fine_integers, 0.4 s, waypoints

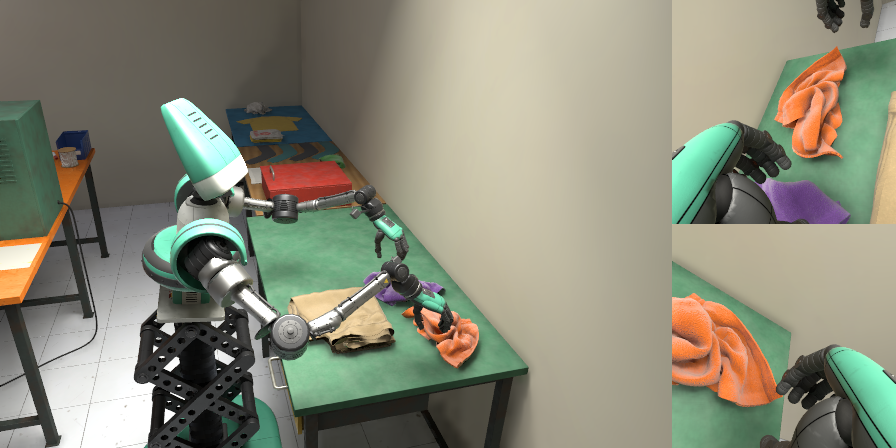R 638 -326 937, 6 -2 -100, 98 -18 6, 41, tips 16 21 124, 21 77 126, 4 77 125, -12 78 121, -27 79 109. L 616 -14 991, -1 0 -100, -71 70 1, 50, tips 15 -15 125, 21 -79 125, 4 -80 125, -13 -80 122, -28 -82 109. Base. Camera 71 -1448 1841, 22 87 -43, 97 -24 1
63814,-32590,93663,23778,19720,513,4101,1560,2089,12398,2106,7710,12552,379,7670,12512,-1232,7753,12121,-2749,7866,10946,61611,-1366,99089,12069,-28933,-59,4953,1454,-1475,12484,2100,-7887,12543,379,-7969,12534,-1273,-7989,12204,-2778,-8175,10946,0,0,0

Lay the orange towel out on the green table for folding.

73171,-37372,86597,25627,14835,1504,4321,1472,1766,12389,2106,7617,12589,378,7575,12492,-1235,7727,12118,-2742,7845,10947,61620,-1363,99050,12063,-28928,-57,4952,1468,-1501,12482,2094,-7871,12536,383,-7925,12530,-1267,-7919,12195,-2738,-8159,10939,3,-2,-1
